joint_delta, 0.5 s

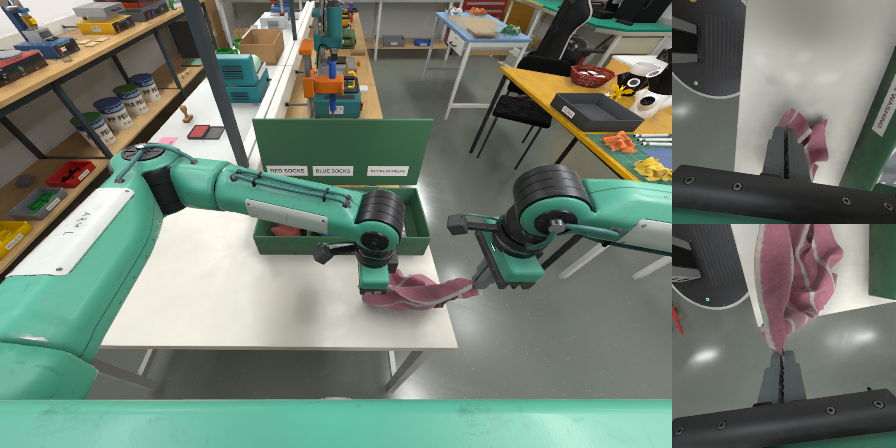R joints 98 69 -99 141 -89 88 -17, 372 -276 199, 0 -1 -100, 100 -2 0, 2. L joints 84 10 -94 115 82 -88 15, 393 -67 140, 1 0 -100, 100 -1 1, 2. Torso joints 697. Base. Head 0 49. Camera 133 -2 635, 66 0 -75, 0 -100 0

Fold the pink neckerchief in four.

R547417522479567514560503 L565584552572588469484498 T495
